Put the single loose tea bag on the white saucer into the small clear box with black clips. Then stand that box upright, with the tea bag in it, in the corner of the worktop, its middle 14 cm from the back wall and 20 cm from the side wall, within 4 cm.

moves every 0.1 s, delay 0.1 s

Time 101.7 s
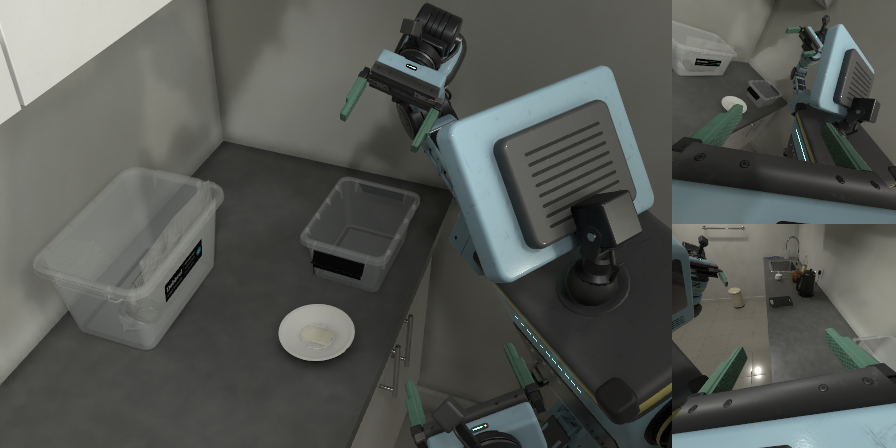C540 R517653486454540420411477540110e546696573 L536669383492520598592464515110e579723315

hold
R501497500 L501497500
R502491501e504491502 L501490501e501490501
R503482501500500501500e507483503 L502482501500500501500e503481502
R503476501e510475503 L503475501e504474502
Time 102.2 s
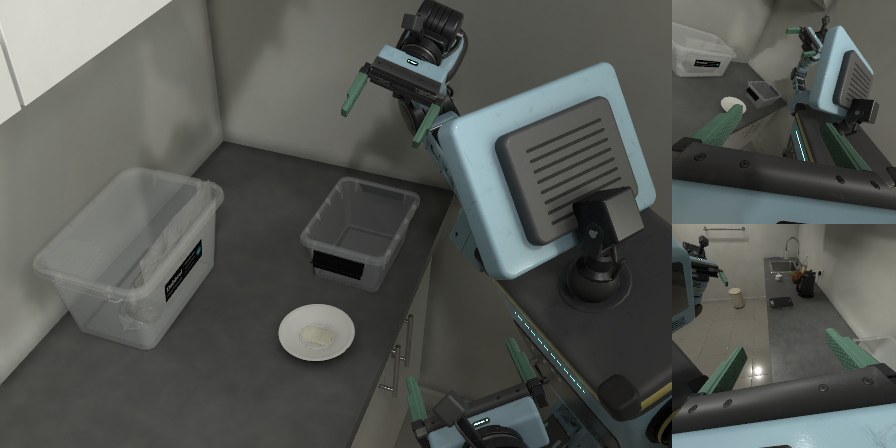C540 R517650487454539420411477540110e546694573 L536665383492520598592464515110e579721315

R502474501500500501500e511473503 L502473501499500501500e503472503
R502475501e510475504 L501475501e504473504
R501478501e510476504 L501478501e506475504
R501480500e509477504 L501480500e507477504
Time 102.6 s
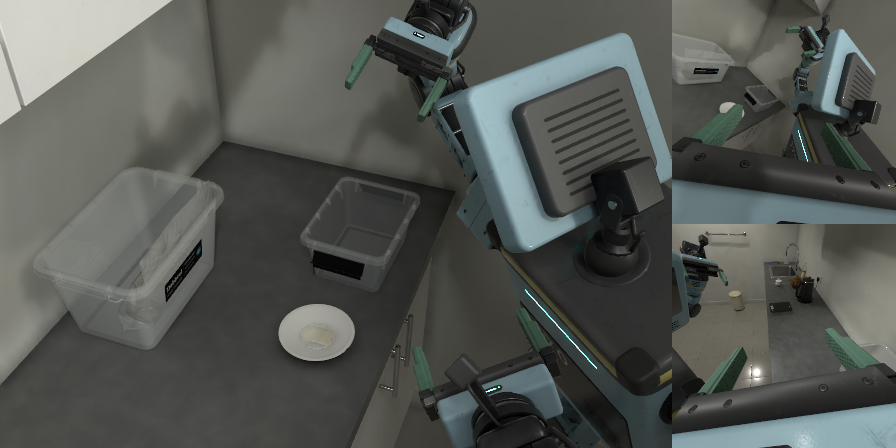C540 R518639487454538420412476540110e551683574 L537654384491521597593466516110e580709317

R501480500499500500500e510477504 L501480500e508477504
R500481500e512477505 L500480500e508477505
R500482500e513475505 L499482500e508477506
R498484499e515474505 L498485500e509479507
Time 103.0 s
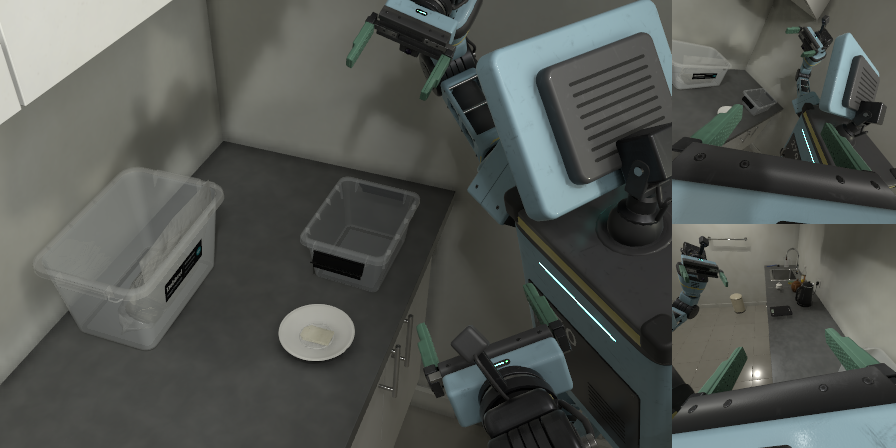C540 R519630487454538420411476540110e556672576 L538644384491521597593466515110e584698319

R496489498501500499500e515476506 L496491499500500499500e511482508
R494498497501500498500e510483504 L494500497501500498500e508492506
R494503498 L495504498
L496505499
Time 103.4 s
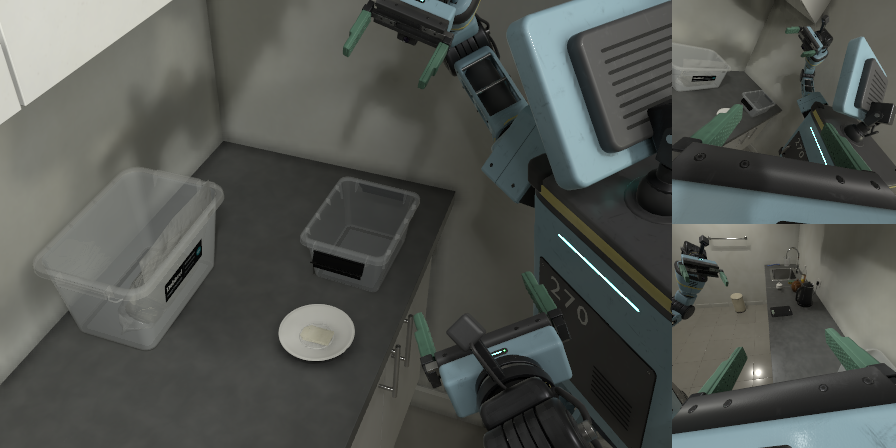C540 R517626486454540420411477540110e562662578 L536642383492520598592464515110e588690322

hold
hold
R498506498501503499500
R491516494501507498500
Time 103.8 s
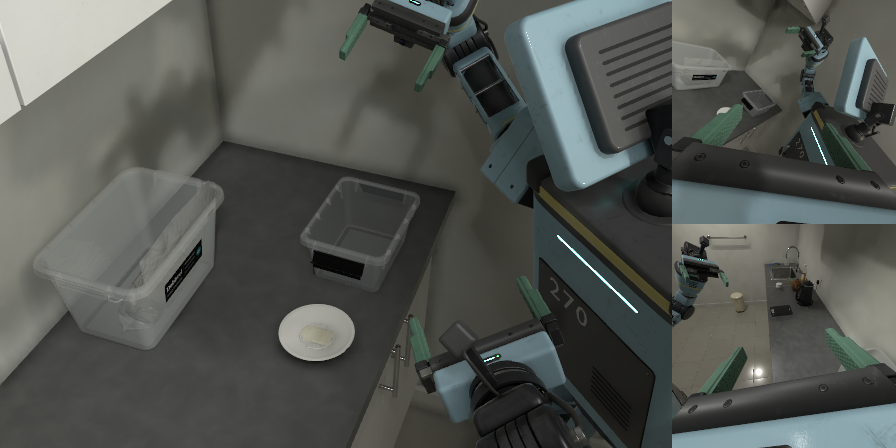C540 R516627486454540420411477540110e561662578 L536642383492520598592464515110e588692322

R483529489502511496500
R477539486503515495500
R475544486503517494500
R476546486503517494496
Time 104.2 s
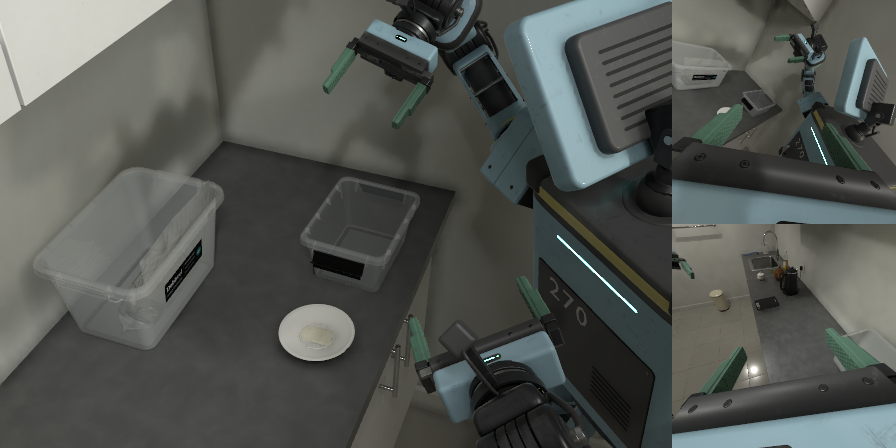C540 R508641481443546432419481555110e562661578 L536642383492520598592464515110e588692322

R476548487503517493500
R476550489503517493493
R477550491503516492500
R479550493503515492492
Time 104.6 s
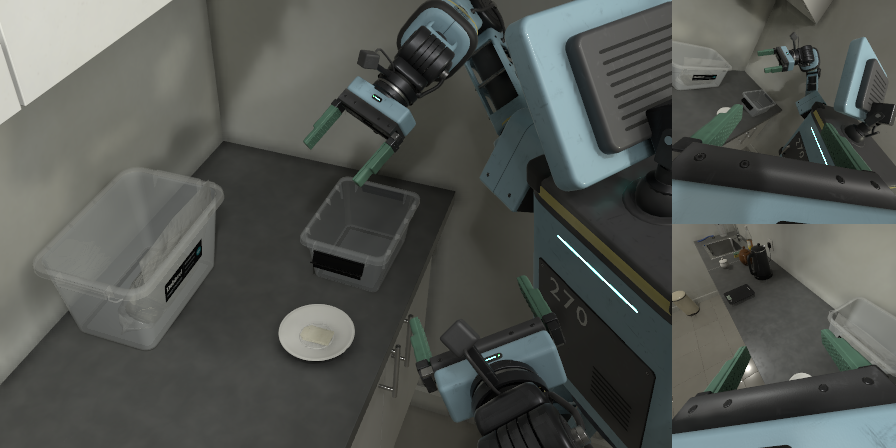C540 R497663476433555450434487574099e564648574 L536642383492520598592464515110e588691322

R481552495503515492500
R482553497503515491493
R484554499503515492500
R486554501503516493492
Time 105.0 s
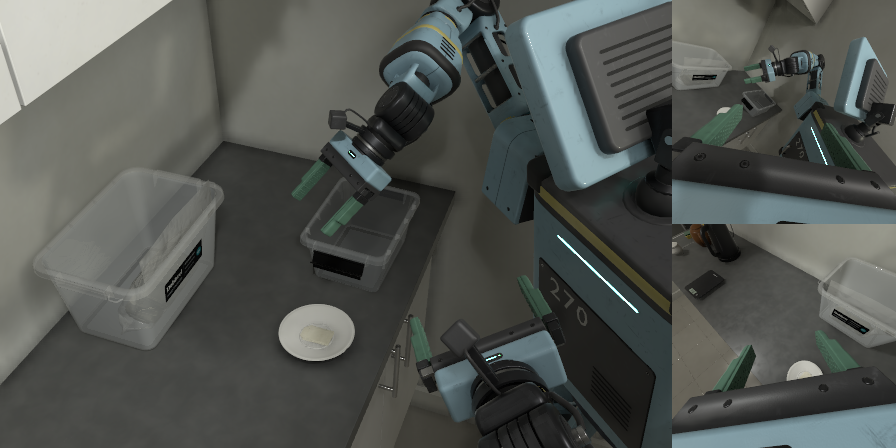C540 R488686474432567468450491586084e558634562 L536642383492520598592464515110e588691322

R489554503503516494500
R491554505503516495493
R494555507503516496500e459513472
R497554508502517498493e457525475
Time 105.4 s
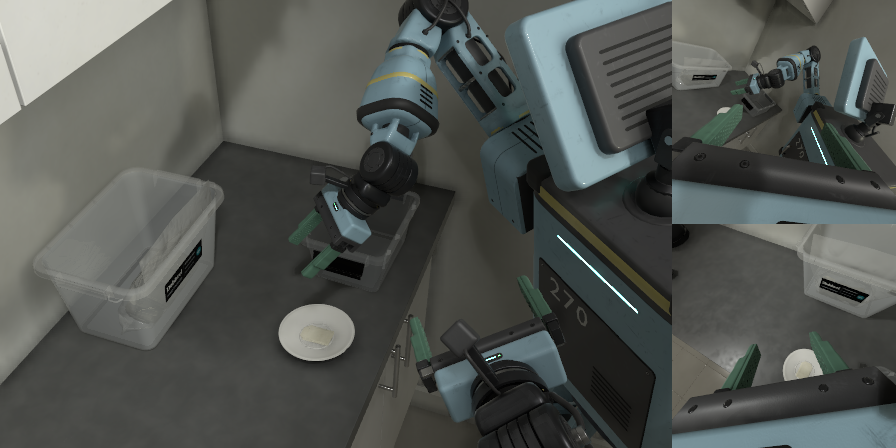C540 R484711475433574488472490595069e542631547 L536642383492520598592464515110e588691322

R500554509501516500500e460529478
R503554509500514501492e462538484
R507553510498512502500e468542489 Le500499500
R509552512496510504500e474540489
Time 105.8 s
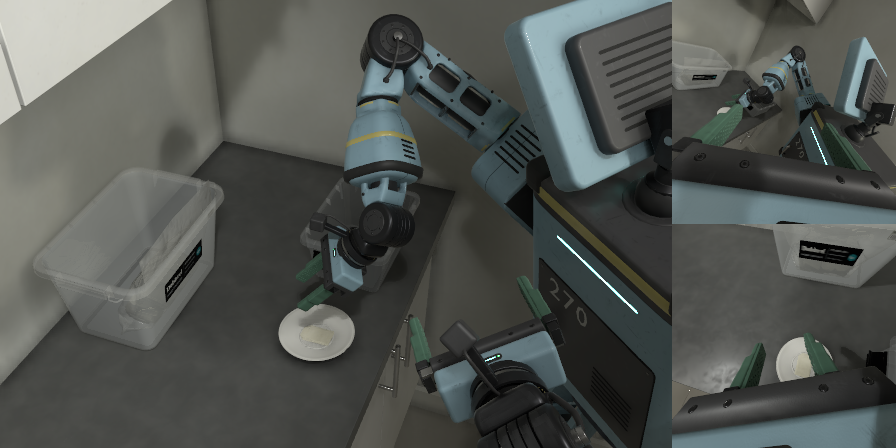C540 R484735479433574505494489599054e524644538 L536642383492520598592464515110e587691322

R511551512495508505500
R512548511495507505500
R511540510496506505500
R510532508496505504500
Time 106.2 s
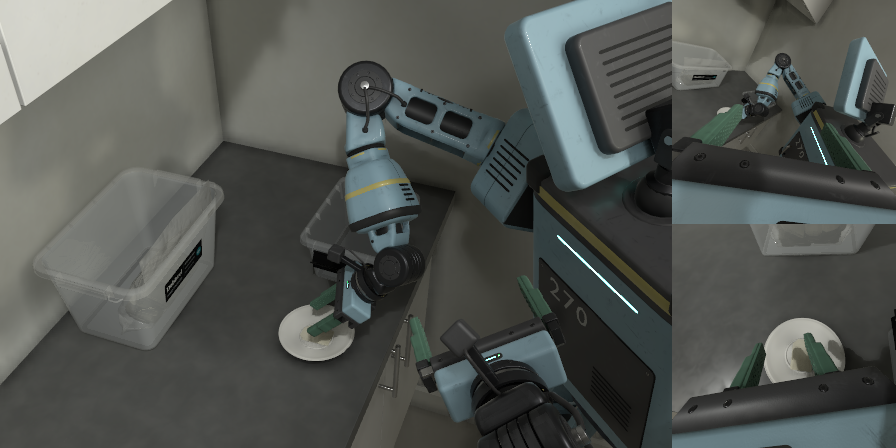C540 R489757484428569508507496600054e514663533 L536642383492520598592464515110e588691322

R507521505497503503500
R504512503
R502505502499501501500
hold
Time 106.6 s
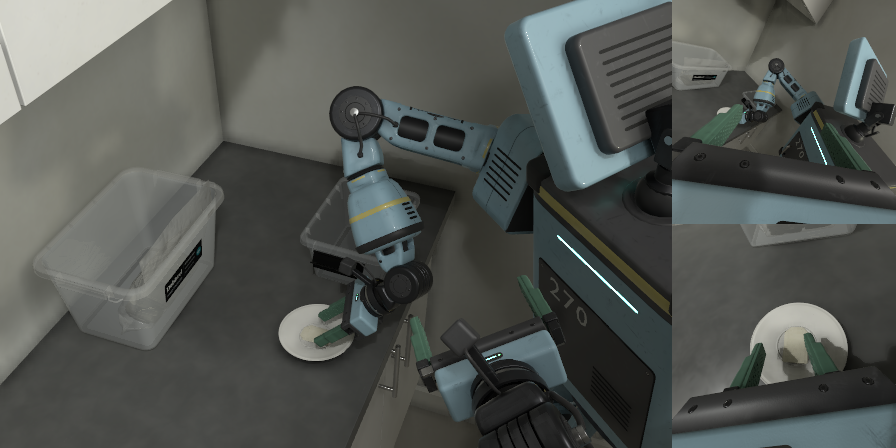C540 R491765486426567509511499599054e511673531 L536642383492520598592464515110e588691322

R500500500500500500500
hold
R499501501500500500497
R494504505501501501497
R489508510501502502497
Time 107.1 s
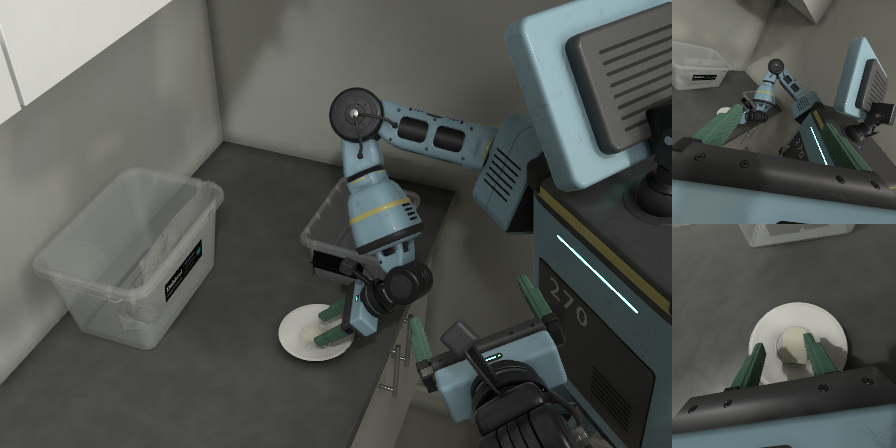C540 R491765486426566509512500599051e511674531 L536642383492520598592464515110e588691322

R491512508500502503500
R496513504500502502500e496509492
R499511501e495505488
R500508500500501500460e496501489
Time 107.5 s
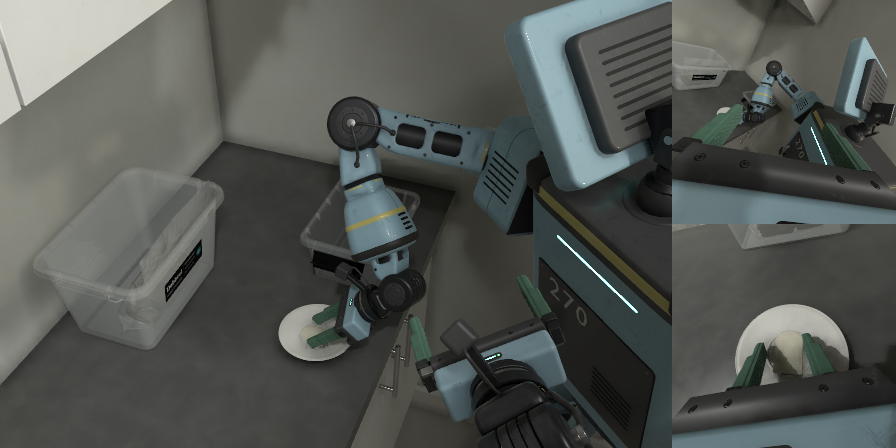C540 R488770489424564512515500599050e510677530 L536642383492520598592464515110e588691322

R500505501500500500460e498500492
R500503501500500500490
R501503501500500500490
R501503500501500499490 L499500500
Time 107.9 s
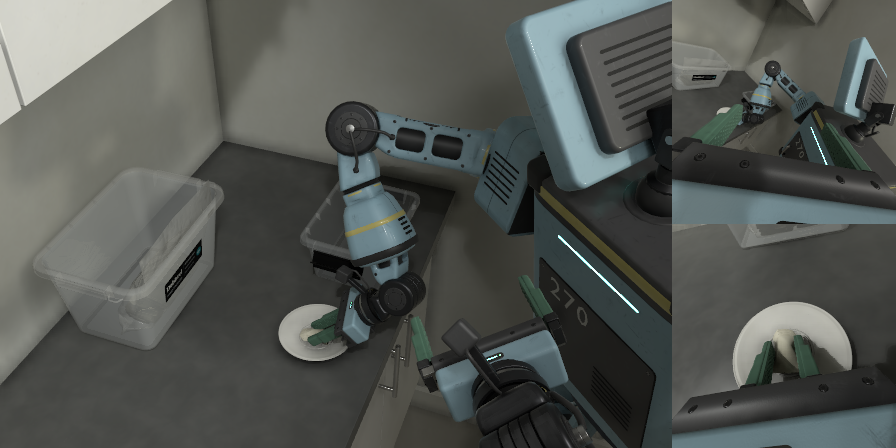C540 R487772489423563512515500599028e509677527 L536642383492520598592464515110e588691322

R500503500500500499490
R500503501500500499490
R501503501500500499492
R501503501500500499492
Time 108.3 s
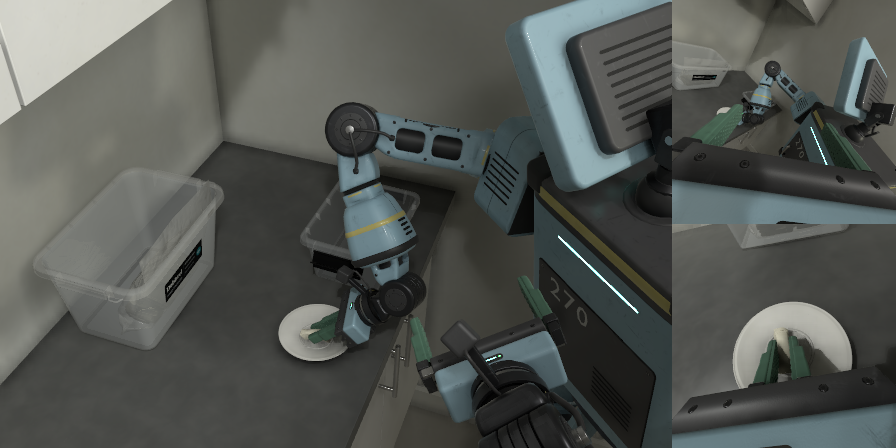C540 R487772489423563512515500599015e509677527 L536642383492520598592464515110e588691322

R500503500500500498493
R500503500500500498493
hold
hold
R496496505
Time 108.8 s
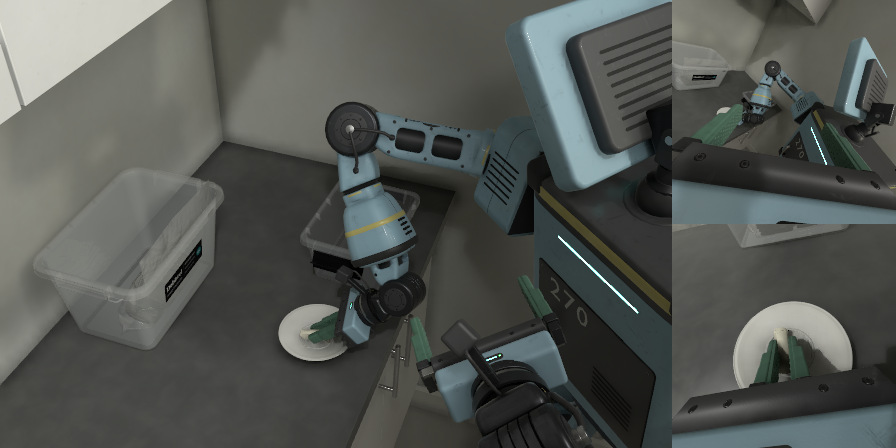C540 R487772489423563512515500599014e509677527 L536642383492520598592464515110e588691322

R490487509
R481472512500499500500
R476463516501497500500e520464531
R476458517500494500500e528461537
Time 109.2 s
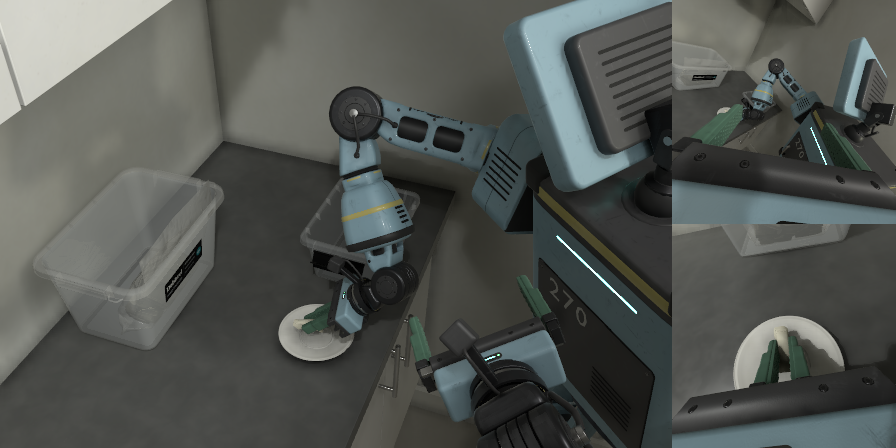C540 R483765493424564512515500599014e512671533 L536642383492520598592464515110e587691322

R478458515500492500500e533465540
R482460514500489500500e536471537
R487464514501487500500e540481540 Le500500499
R493469512501486500500e541492540
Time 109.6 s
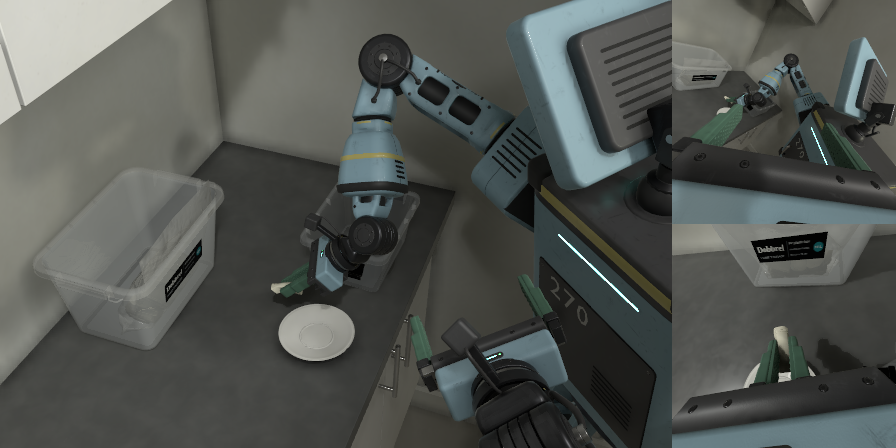C540 R473747499423564502502500600014e526656550 L536642383492520598592464515110e588691322

R498474510500485500500
R501478510500485500500e536487523
R505483511500485500500e534486517
R510487513500485500500e534486514
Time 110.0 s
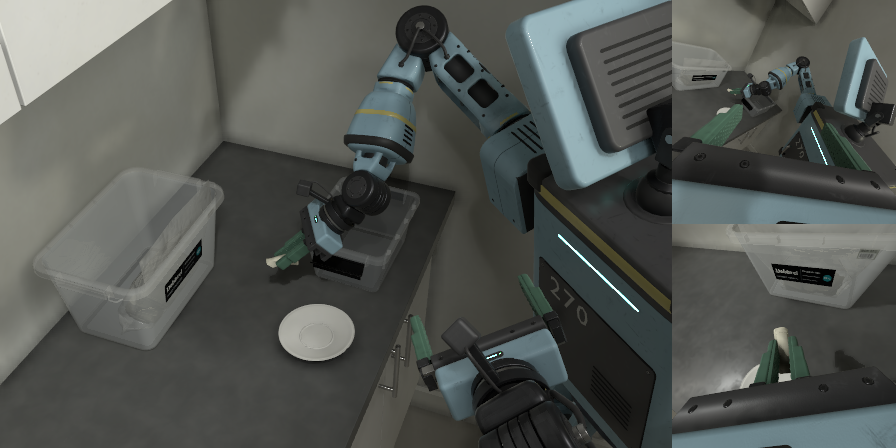C540 R472735505425564485479499598014e543651564 L536642383492520598592464515110e588691322

R514489516500484499500e537490515
R518492519500484499500e540496518
R522496522500484500500e540499516
R527500526500484500500
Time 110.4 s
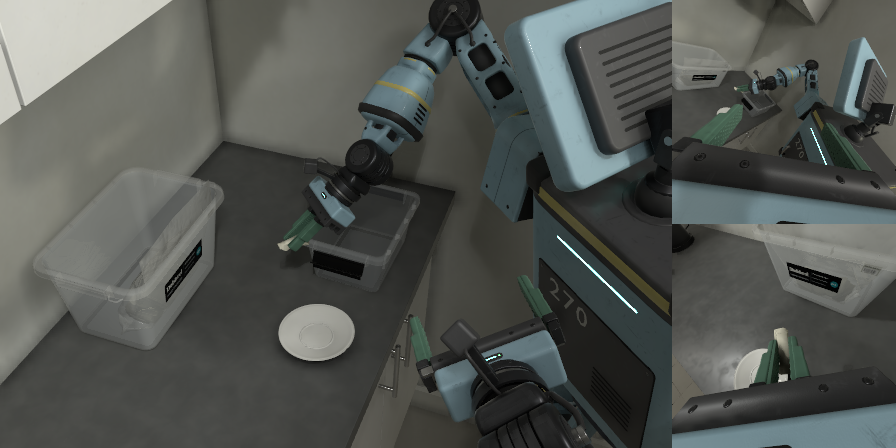C540 R478730511431565467457499590014e559647571 L536642383492520598592464515110e588691321

R531504531500484499500
R533506534500485499500
R533509535500487499500e526490499
R528509530500490499500e514488496
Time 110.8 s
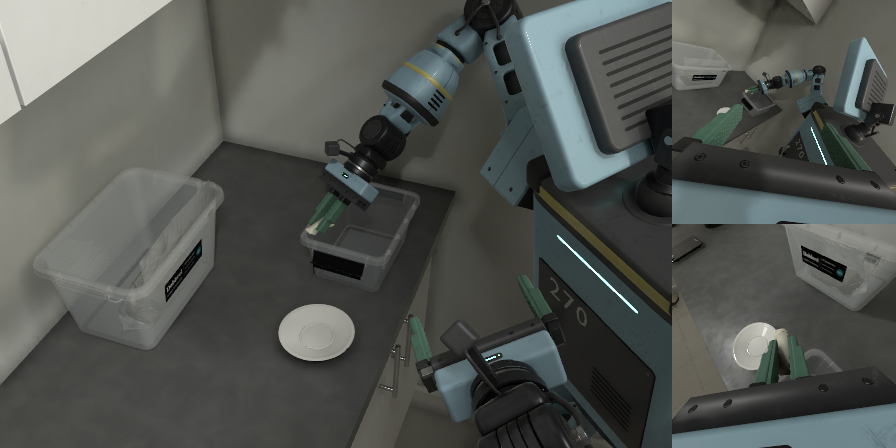C540 R491731524441565452436499577014e577646576 L536642383492520598592464515110e588691321

R521507523500494499500e506489495
R514506516501496499500e501492496
R508504510e499495497
R503501504500499500500e499498498
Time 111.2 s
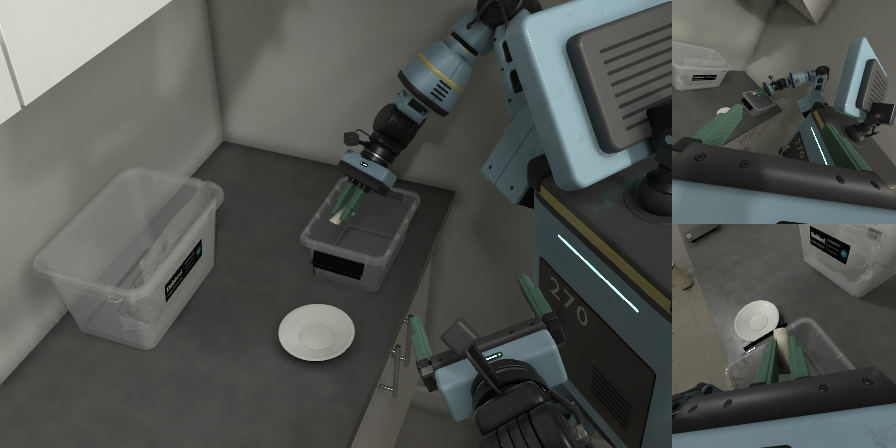C540 R501735535447565446428499569014e581642574 L536642383492520598592464515110e588691322

hold
R500501500
hold
R500502500
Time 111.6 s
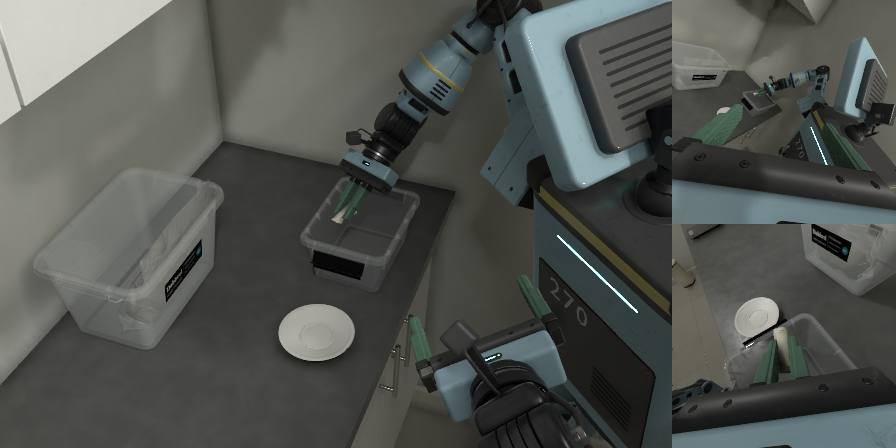C540 R502735536447565445427499569014e581641574 L536642383492520598592464515110e588691321

R503511503501497499500
R506522505502492499500e481506501
R508535506503488498500e468511500
R509545506503486497500e459517500
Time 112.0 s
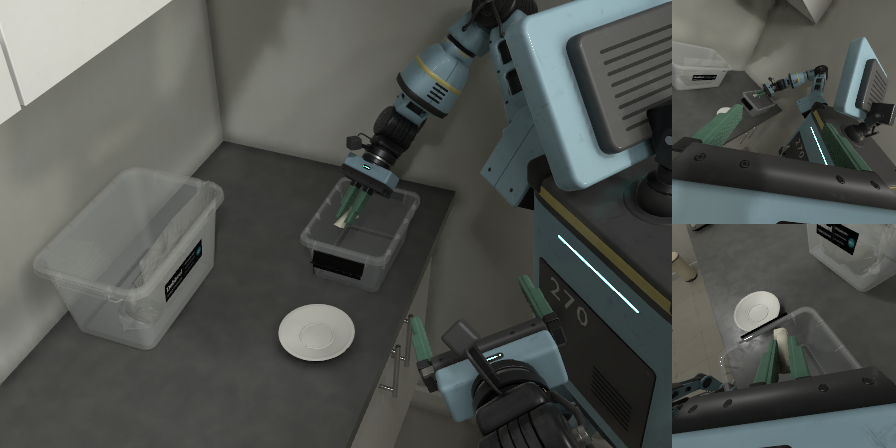C540 R503740537451566443424499564014e577643574 L536642383492520598592464515110e588691321

R509548504504485497500e457522499
R507544502504486498500e461523498
R506536500503488498500e468521497
R506527499503491499500e478516497
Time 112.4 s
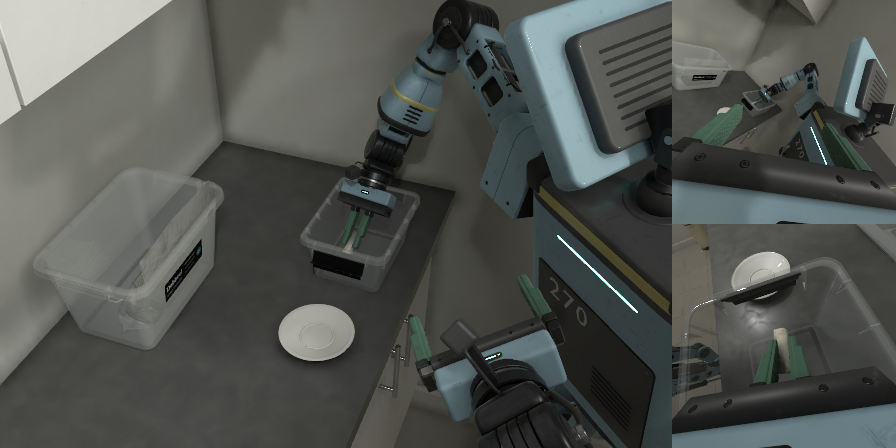C540 R507760539467571438411499546014e560652574 L536642383492520598592464515110e588691321

R505518498502493499500e485511497
R504512498501495499528e490507498
R502505499501497499500e494502498
R501501499e495499497
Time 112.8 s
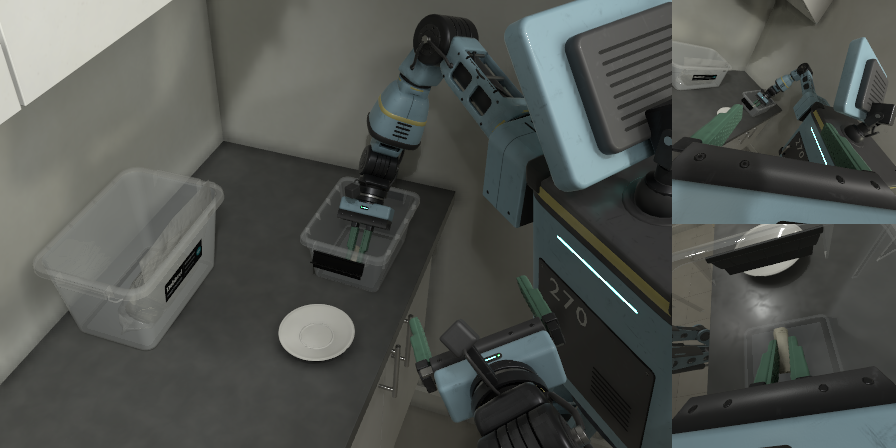C540 R509769538475573436407500536022e552658573 L536642383492520598592464515110e588691321

hold
hold
hold
hold
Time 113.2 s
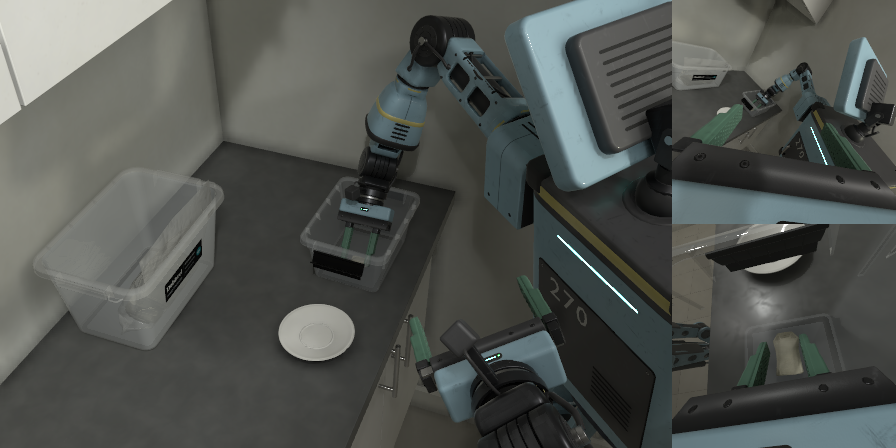C540 R509769538476574437406500535042e551657572 L536642383492520598592464515110e588691321

hold
hold
R501491502500500501500
R503481504e499480491
R507470506499500501500e502470487
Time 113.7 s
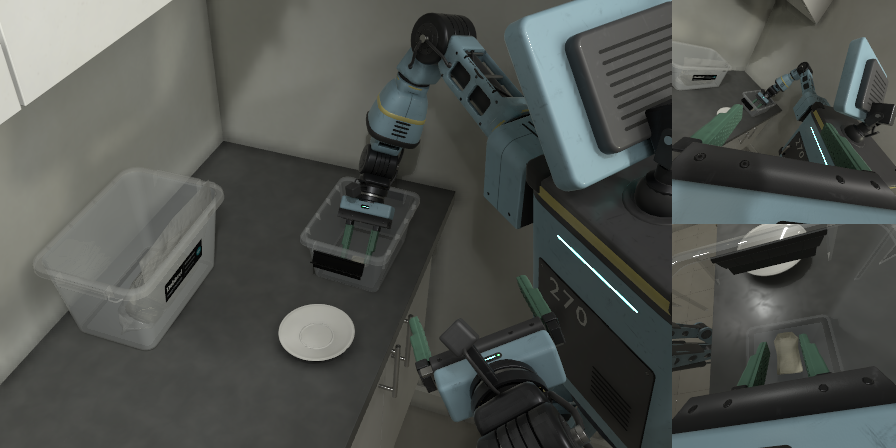C540 R509766538476573436406499535042e551656572 L536642383492520598592464515110e588691321

R510462506499500502500
R513457504498501504500
R518457502498501504500
R525463499498501505500
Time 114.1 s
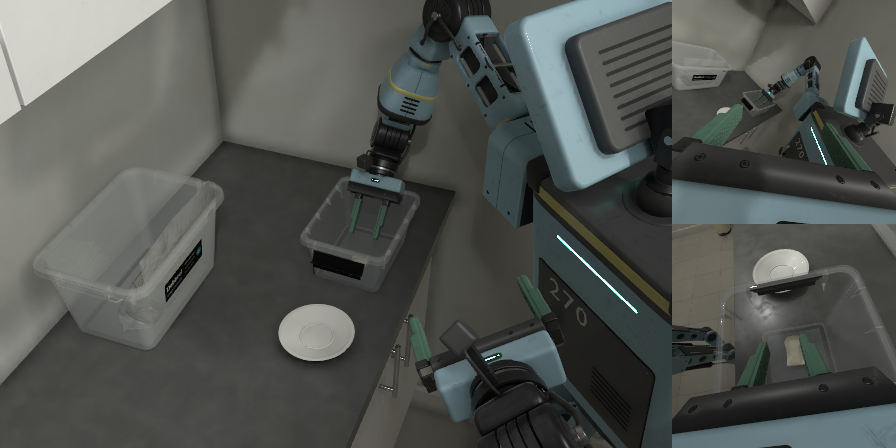C540 R514749541472571436407496536042e556641566 L536642383492520598592464515110e588691321

R529470496497502506500
R530483494497501505500
R528494495498501503500
R521501496498500502500
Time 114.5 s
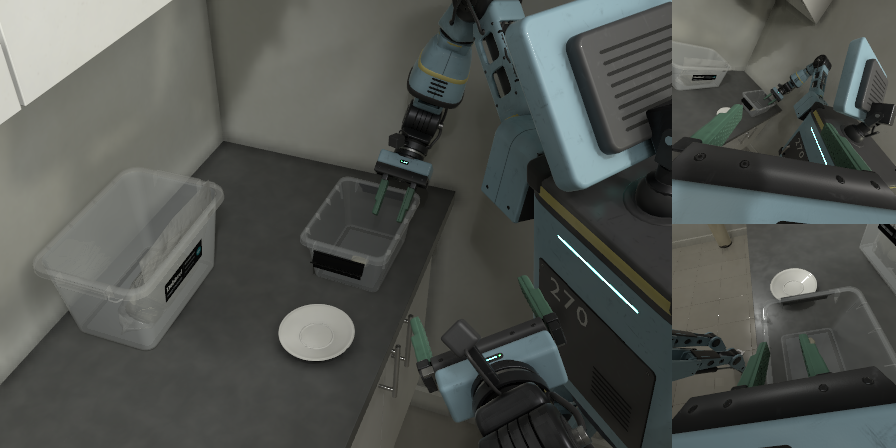C540 R527739539465567434408490538042e567630562 L536642383492520598592464515110e588691321

R513504498499500501500
R507503499
R503501500500500500500
R500500500e503501502
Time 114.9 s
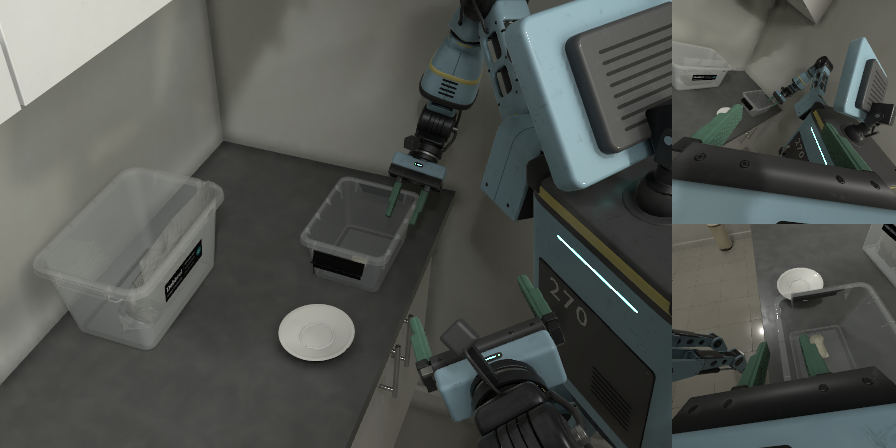C540 R532740538463565434409489539042e571630563 L536642383492520598592464515110e588691321

hold
hold
R500508500
R499516499
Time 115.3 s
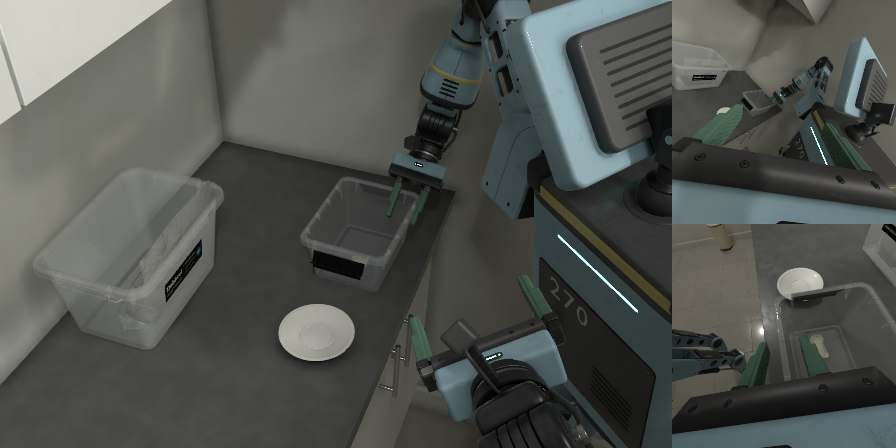C540 R532740538464565434409488539042e572630564 L536642383492520598592464515110e588691322

R499518499
R500517500
R500514500
R500510500
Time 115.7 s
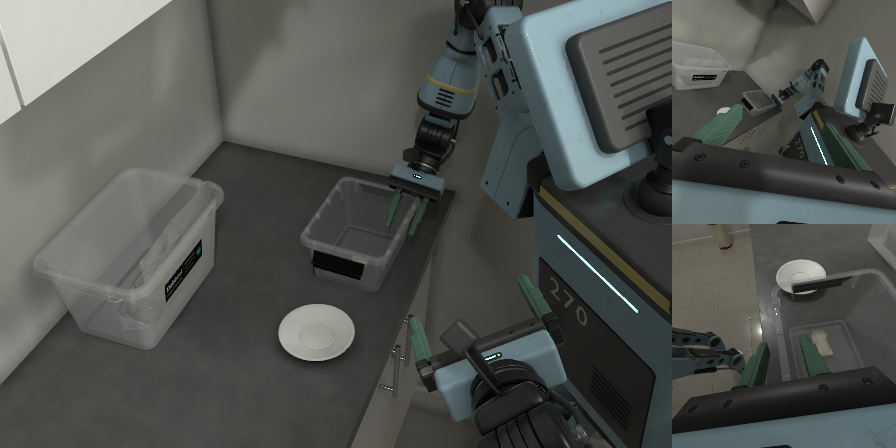C540 R532748538464565433409489539042e570636568 L536642383492520598592464515110e588691322

R500505500
R500502500
hold
R500500500500500500460
R500499500500500500460
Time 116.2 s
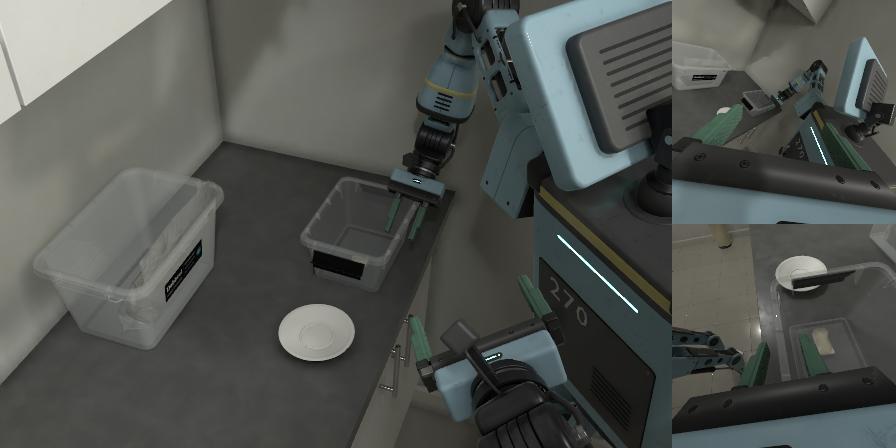C540 R532750538464565434409489539042e569639570 L536642383492520598592464515110e588691322

R500499500500500500463
hold
hold
hold
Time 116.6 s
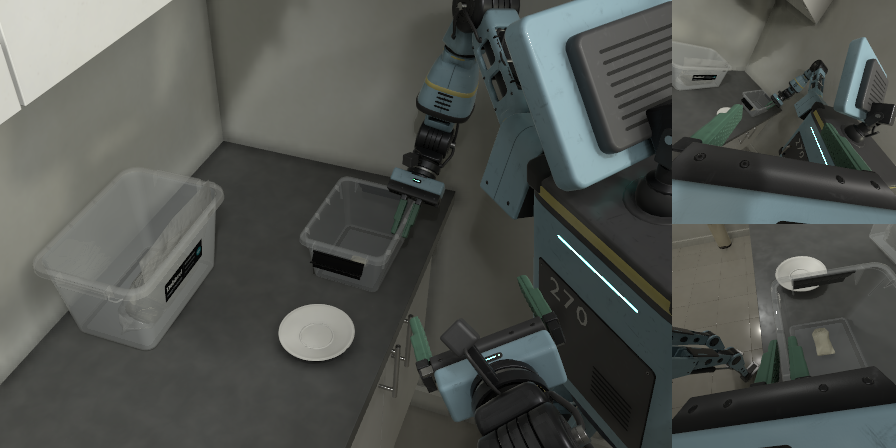C540 R532749538464565434409489539013e569639570 L536642383492520598592464515110e588691322

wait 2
R498492501
R495484502
R494483502
R494486502
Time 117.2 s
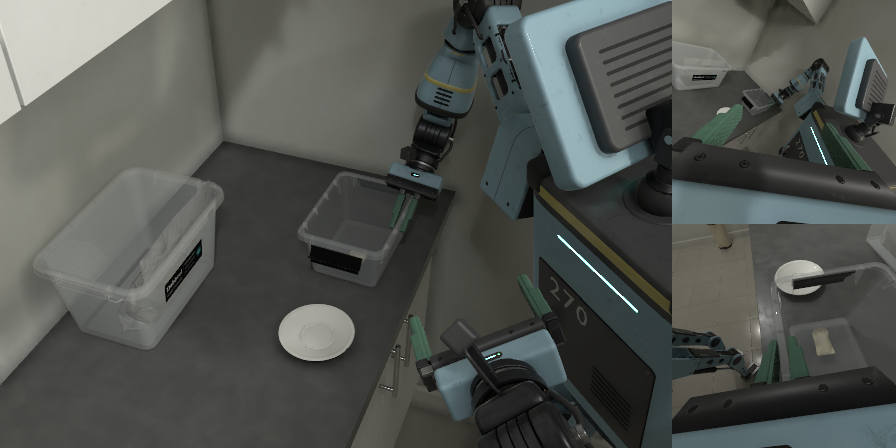C540 R530745539464566434409489539013e569636567 L536642383492520598592464515110e588691322

R496492502
hold
hold
hold
R491500506500501501500
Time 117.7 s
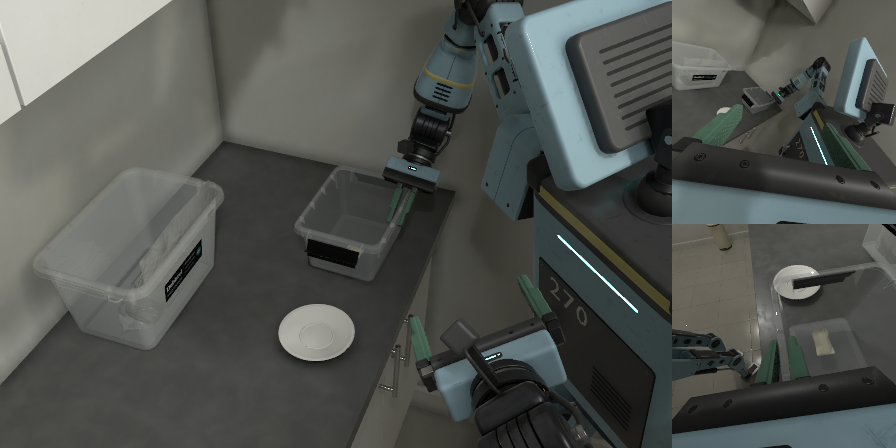C540 R529742539464565433409489539013e569633565 L536642383492520598592464515110e588691322

R480499512500503501500
R468499519500506501500e495507503
R458499525501510501500e494509504
R452498528501513501500e492510505
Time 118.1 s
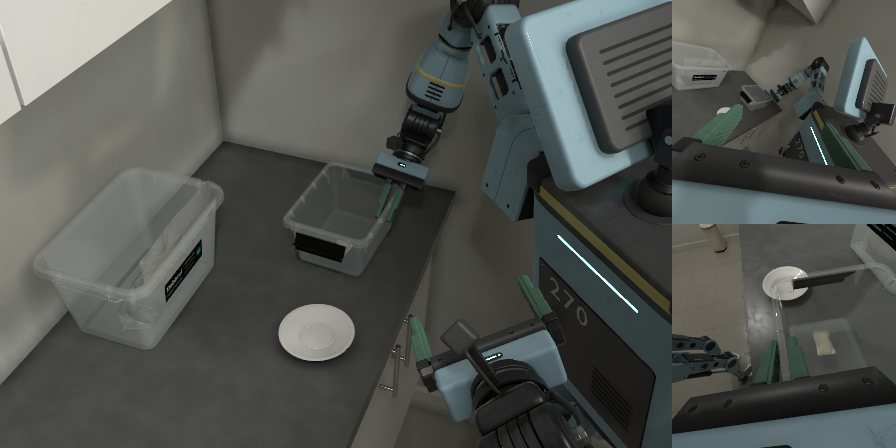C540 R521742544461565435411489543013e567635566 L536642383492520598592464515110e588691321

R450497528500515501500e492510505
R450498527500517501500e492511505
R452499526501519500500e492511504
R454498524501519501500
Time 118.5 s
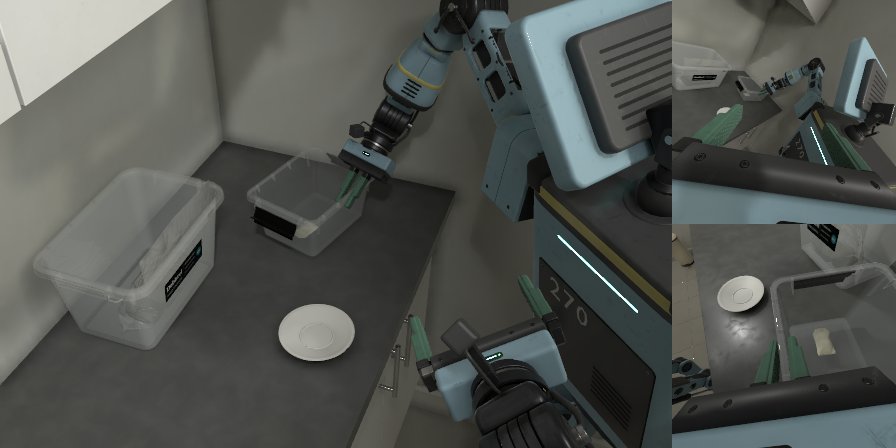C540 R500742556447565445422489562013e563639568 L536642383492520598592464515110e588691321

R456499523501519501500
R459500523501519501500
R460499522501519501500
R462499520501519500500
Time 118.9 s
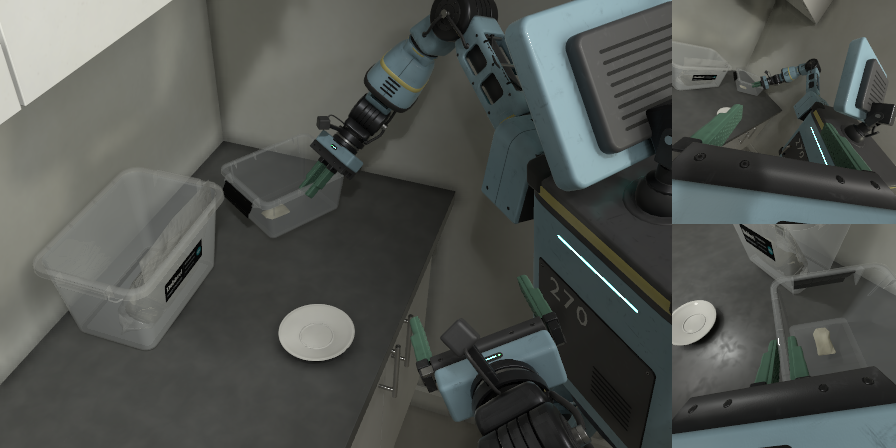C540 R480741566434565462442489581013e559644569 L536642383492520598592464515110e588691321

R464500519501519500500
R465501519500519501500
R465501518500519501500
R466501518501519500500
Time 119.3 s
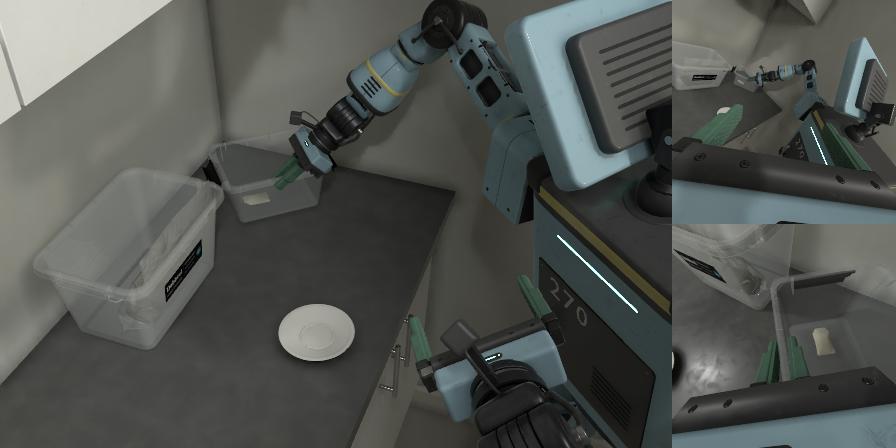C540 R464741574426565482468489594013e555650571 L536642383492520598592464515110e588691321

R468501517501518500500
R469501516501518500500e501539514
R469502515501518500500e498543511
R468502515501518501500
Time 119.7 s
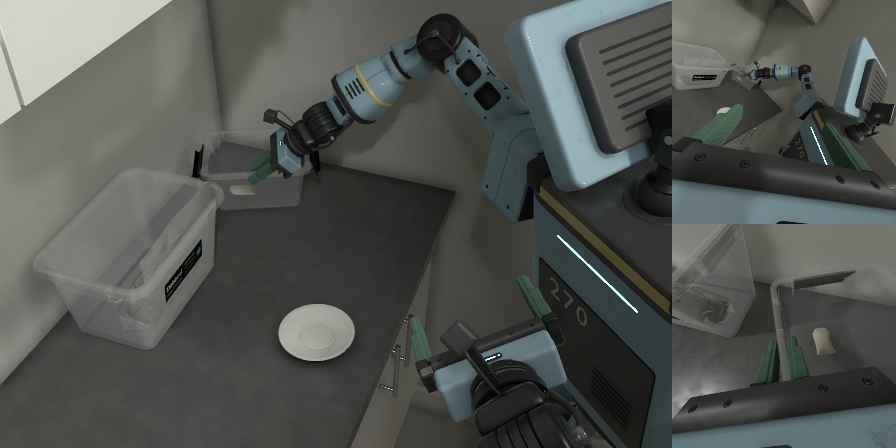C540 R450742581424565503495489599013e554662575 L536642383492520598592464515110e588691321

R468503514501518501500
R471505513501517501500
R474507511501517501500
R479508508501514500500
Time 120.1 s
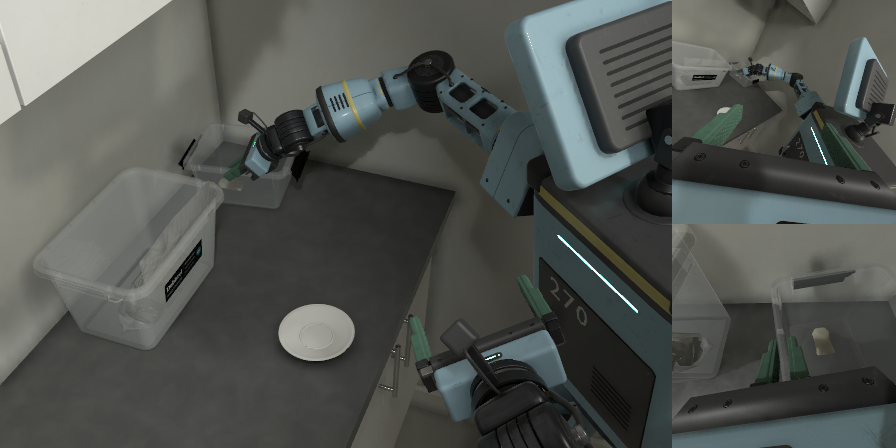C540 R436744588428565523522489597013e549684576 L536642383492520598592464515110e588691322

R484508504501510500500
R489508501501506500500
R493509499501504500529
R497505499
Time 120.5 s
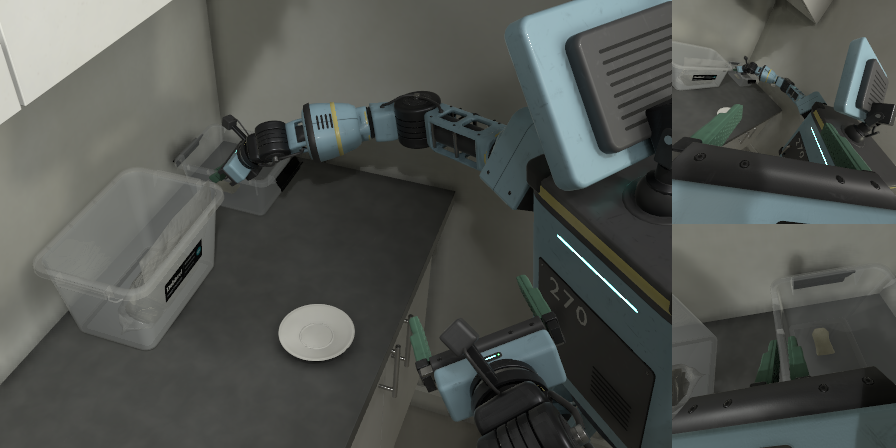C540 R429748590433565535537489592013e542700570 L536642383492520598592464515110e588691322

R499503499
hold
hold
hold
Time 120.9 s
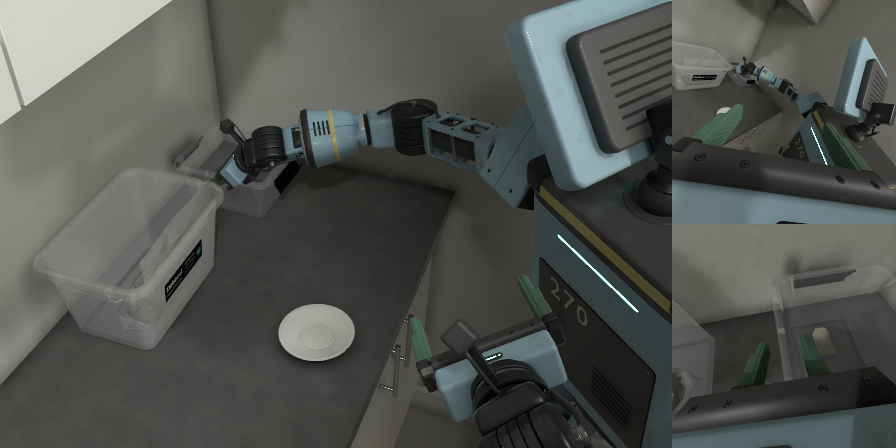C540 R428750590433565537539488591042e541702568 L536642383492520598592464515110e588691321

R501490499
R503479498
R509468496499502502500
R516464492499503503504
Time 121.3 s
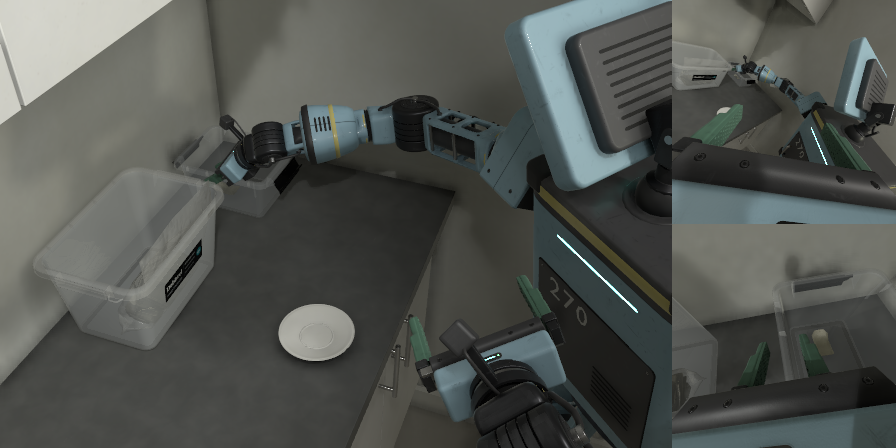C540 R429745590433565537539488591042e542700570 L536642383492520598592464515110e588691322

R520466489499504503500
R522474487499504503507
R524480486499504504500
R525483485499505504503
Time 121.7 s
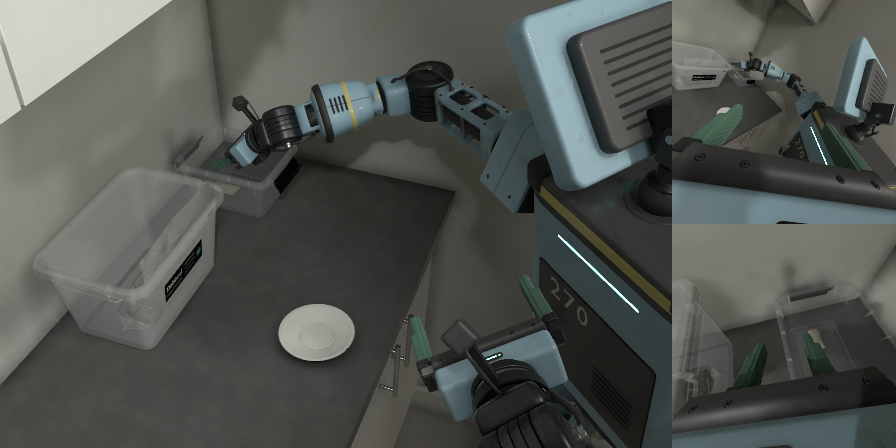C540 R437731585432562540544492589050e549683576 L536642383492520598592464515110e588691322

R529485484498505504500
R531486483498505504500
R529488485499505503500
R525492486499504503500
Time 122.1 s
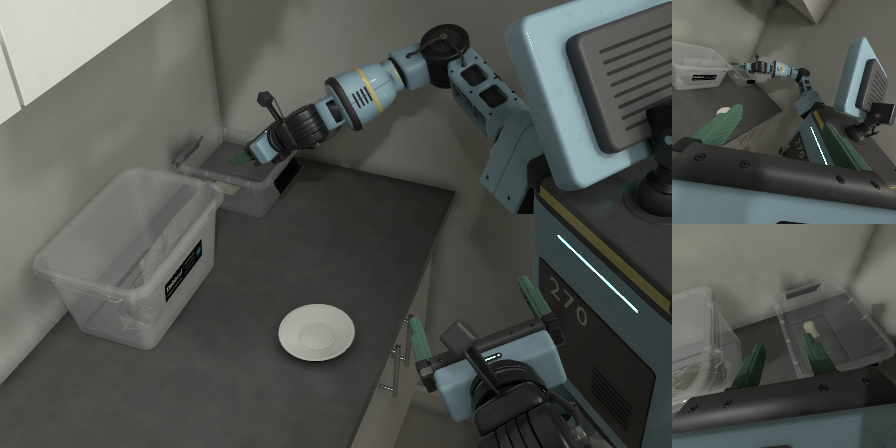C540 R449724578431558543551497586053e556666577 L536642383492520598592464515110e588691322

R518495490499503502500
R512497494499502501503
R506499497
R502500499500500500500
